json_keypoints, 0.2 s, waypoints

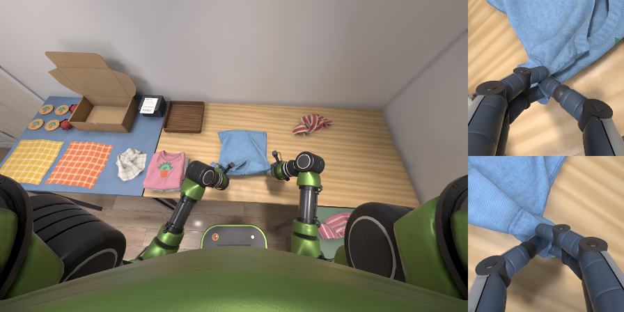R 424 -189 88, 48 5 -88, 44 -87 20, 0, tips 0 -5 145, 12 -3 144, -12 6 147. L 400 55 96, 60 -3 -80, -59 -69 -41, 0, tips 0 3 146, 12 -6 147, -12 -6 147. Base. Head 0 63. Camera 95 0 852, 45 0 -89, 0 -100 0
{"right": {"points": [365.9, -194.7, 193.3, 419.2, -180.4, 86.3, 428.1, -197.9, 90.2], "thumb": [0.0, -5.1, 144.7], "index": [11.5, -2.5, 144.3], "middle": [-11.5, 6.0, 147.2]}, "left": {"points": [328.1, 58.3, 192.4, 393.7, 47.8, 92.0, 405.6, 61.6, 100.3], "thumb": [0.0, 3.3, 145.6], "index": [11.5, -6.0, 146.6], "middle": [-11.5, -5.8, 146.8]}, "base": [0.0, 0.0, 0.000], "head": [0.001, 1.099]}

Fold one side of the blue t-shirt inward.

{"right": {"points": [338.3, -193.3, 169.3, 379.0, -180.5, 56.6, 388.4, -197.8, 59.8], "thumb": [0.0, 23.3, 125.8], "index": [11.5, -19.4, 133.4], "middle": [-11.5, -19.6, 133.0]}, "left": {"points": [291.7, 58.6, 155.0, 353.6, 47.7, 52.3, 365.7, 61.6, 60.0], "thumb": [0.0, -27.6, 124.3], "index": [11.5, 18.1, 133.0], "middle": [-11.5, 18.5, 133.2]}, "base": [-0.6, 0.0, 0.000], "head": [0.008, 1.099]}
